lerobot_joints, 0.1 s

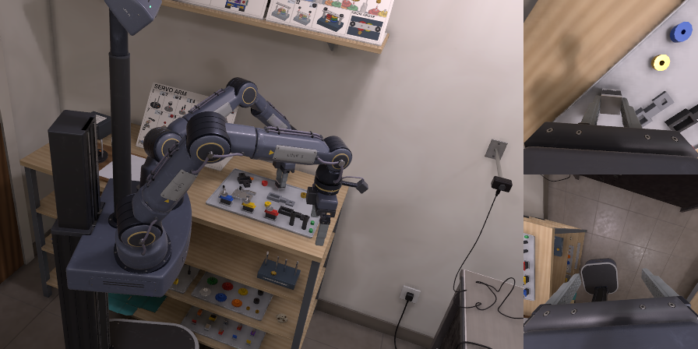R joints -16 30 -7 71 -16 82 13, 529 -188 359, 0 0 -100, 0 -100 0, 110. L joints 31 55 -9 64 -12 50 -7, 507 520 42, 0 0 -100, 38 -92 0, 35. Torso joints 583. Base. Camera 272 -1218 1136, 7 85 -52, 99 -1 13
{"right_j1.pos": -16.2, "right_j2.pos": 30.2, "right_j3.pos": -7.2, "right_j4.pos": 71.4, "right_j5.pos": -16.3, "right_j6.pos": 82.4, "right_j7.pos": 12.7, "right_grip.pos": 100, "left_j1.pos": 31.3, "left_j2.pos": 54.7, "left_j3.pos": -8.9, "left_j4.pos": 64.3, "left_j5.pos": -11.6, "left_j6.pos": 49.9, "left_j7.pos": -6.7, "left_grip.pos": 32, "t1.pos": 582.7, "forward.pos": 0.0, "left.pos": 0.0, "turn_left.pos": 0.0}

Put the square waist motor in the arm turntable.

{"right_j1.pos": -16.2, "right_j2.pos": 30.1, "right_j3.pos": -7.2, "right_j4.pos": 71.4, "right_j5.pos": -16.3, "right_j6.pos": 82.4, "right_j7.pos": 12.7, "right_grip.pos": 100, "left_j1.pos": 30.9, "left_j2.pos": 50.8, "left_j3.pos": -9.6, "left_j4.pos": 67.9, "left_j5.pos": -11.3, "left_j6.pos": 50.0, "left_j7.pos": -5.3, "left_grip.pos": 20, "t1.pos": 582.7, "forward.pos": 0.1, "left.pos": -0.1, "turn_left.pos": 0.0}
